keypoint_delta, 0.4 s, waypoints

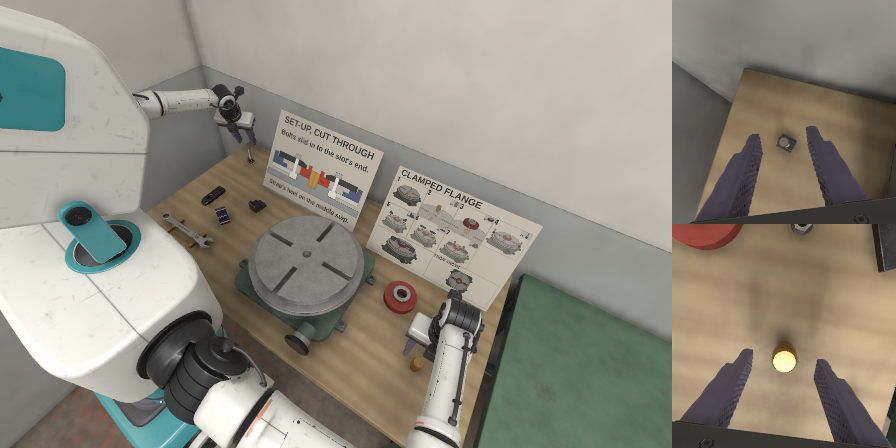R 258 792 227, 0 100 0, 84 0 -54, 66. L -318 750 1042, 6 91 40, 99 0 -16, 48. Base. Camera 862, 4 77 64, 100 -6 0

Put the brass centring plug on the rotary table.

R500530500534500478466500522 L500499501 B500500500
